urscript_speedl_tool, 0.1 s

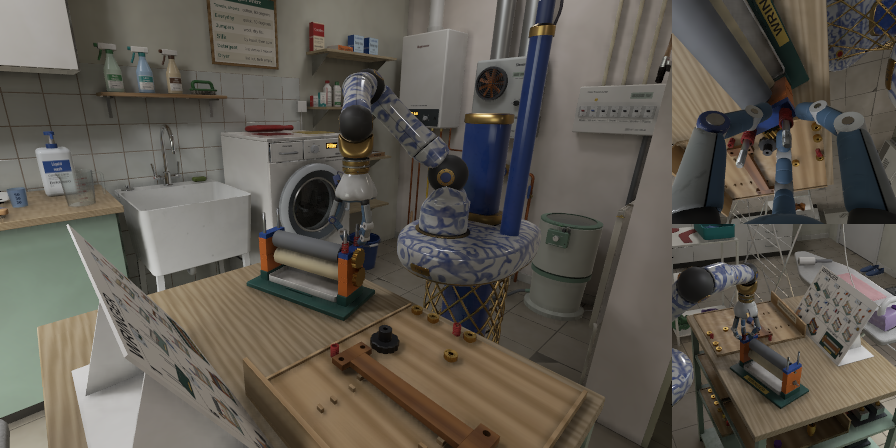R 48 279 779, 3 100 1, 100 -3 -6, 29, tips 0 -23 146, 19 11 147, -19 11 146. Base. Camera 444, 0 30 95, 100 -1 0

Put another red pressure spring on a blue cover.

speedl(in_tool([-0.004, -0.002, -0.057, 0.00, 0.00, 0.00]), a=5)
rq_move(203)
set_thumb([0.000, 0.000, 0.000])
set_index([0.000, 0.000, 0.000])
set_middle([0.000, 0.000, 0.000])
set_base([0.000, 0.000, 0.00])
